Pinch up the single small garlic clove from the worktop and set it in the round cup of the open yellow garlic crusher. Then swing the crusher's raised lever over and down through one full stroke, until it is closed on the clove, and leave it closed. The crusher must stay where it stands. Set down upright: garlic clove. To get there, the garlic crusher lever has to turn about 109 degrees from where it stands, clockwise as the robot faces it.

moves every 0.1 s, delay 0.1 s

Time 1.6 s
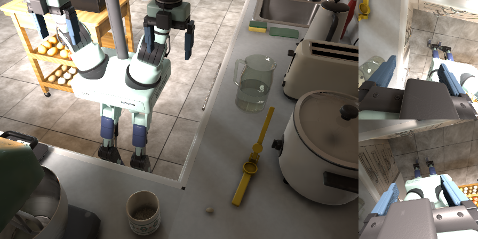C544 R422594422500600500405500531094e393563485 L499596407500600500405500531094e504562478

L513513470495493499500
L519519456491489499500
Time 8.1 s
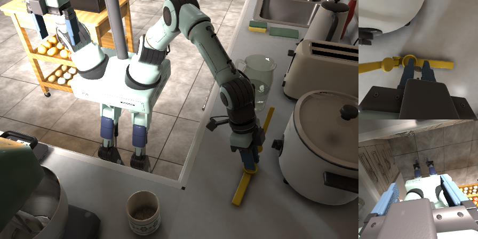C544 R422594421500600500405500531094e393563485 L558657362531593481448500415020e507581437

L502504503
hold
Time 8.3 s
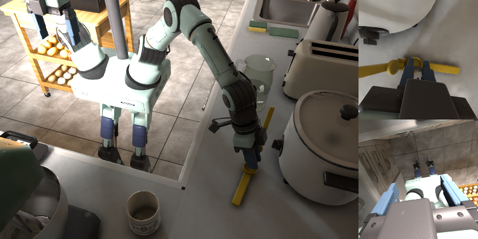C544 R422594421500600500405500531094e393563485 L560659364532593482452500412020e507582437

hold
hold
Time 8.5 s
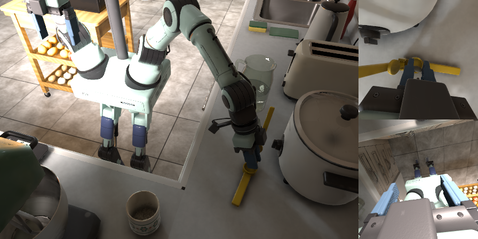C544 R422594421500600500405500531094e393563485 L560660364533593482452500412020e507581437

L501507499
L501512499
L501516499
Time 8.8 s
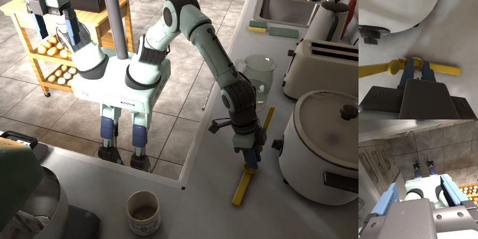C544 R422594421500600500405500531094e393563485 L560660364533593482452500412020e507581437

L501515500
hold
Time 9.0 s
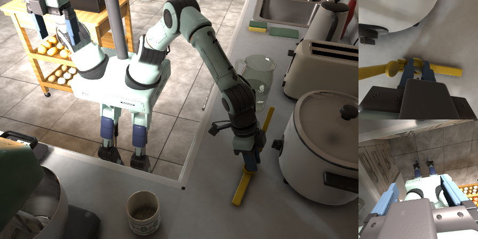C544 R422594421500600500405500531094e393563485 L561662364533593482452500412020e507582436

L500506500500500500510
L500502500500500500507
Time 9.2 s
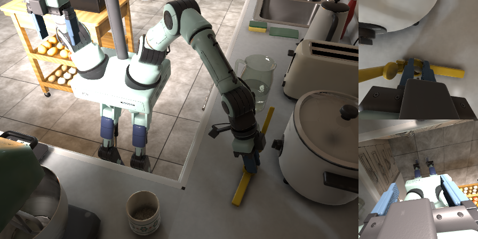C544 R422594421500600500405500531094e393563485 L561665364533593482452500412020e507583435

hold
hold
